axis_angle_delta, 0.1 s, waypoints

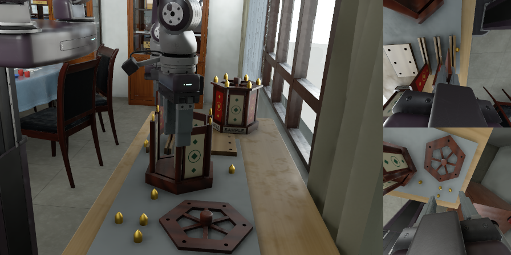R 432 -282 234, 1 0 -100, 44 -90 0, 58. L 327 198 167, 0 0 -100, -97 23 0, 9. Base. Camera 496 -927 471, -5 94 -32, 100 7 4

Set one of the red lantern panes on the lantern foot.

right position: 0.0 0.0 0.0
left position: 0.9 -2.9 0.0; rotation: 0.00 0.00 -1.00 14.1; gripper: 0.0
base: 0.1 0.0 0.1
